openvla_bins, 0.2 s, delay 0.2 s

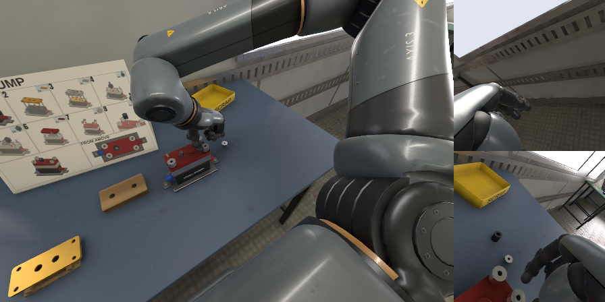R -57 -25 467, -1 67 74, 61 -58 54, 16, tips 17 24 123, 25 68 124, 6 44 74, -13 40 67. L -620 294 103, -1 67 74, 97 17 -14, 96, tips 17 13 122, 29 -106 123, 6 -107 125, -18 -107 121. Base. Camera 1285, 0 -67 -74

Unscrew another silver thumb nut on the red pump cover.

127 128 127 127 189 194 42 128 128 128 128 128 128 128 128 128 128 128 128 128 128 128 128 128 128 255 128 128 128 128 128 128 128 128 128 128 128 128 128 128 128
